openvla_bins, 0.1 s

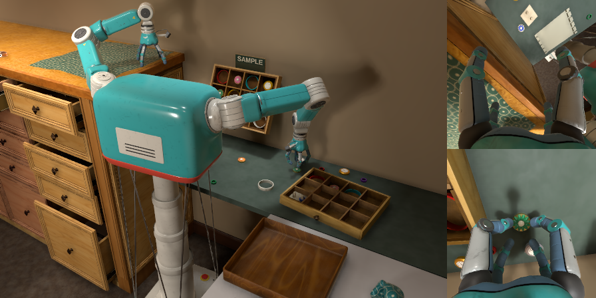R 337 60 1830, 1 87 50, -1 -50 87, 41, tips 0 -27 123, 28 0 123, 0 28 123, -28 0 123. L -330 -407 1838, 2 87 50, 90 20 -38, 126, tips 0 73 123, 73 0 123, 0 -73 123, -73 0 123. Base. Camera 1021, -2 -87 -50

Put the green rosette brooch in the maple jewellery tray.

129 131 130 128 117 122 106 128 128 128 128 128 128 128 128 128 128 128 128 128 128 128 128 128 128 255 128 128 128 128 128 128 128 128 128 128 128 128 128 128 128
